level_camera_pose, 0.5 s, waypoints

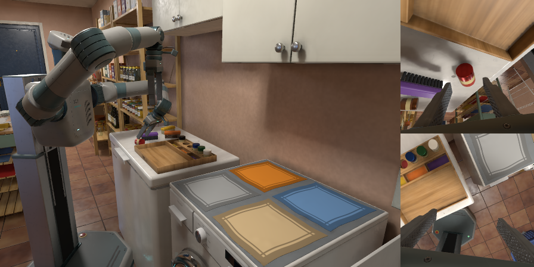R -190 158 1109, 0 100 0, -6 0 -100, 128. L -353 435 1525, -57 76 29, -45 0 -89, 66. Base. Camera 505, 0 27 96, 100 0 0
R453539527500600500494500400128 L412609631443576529455500411066 B500500500

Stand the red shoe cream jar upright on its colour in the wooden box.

R452539527500600500494500400128 L410620633442577528457501410063
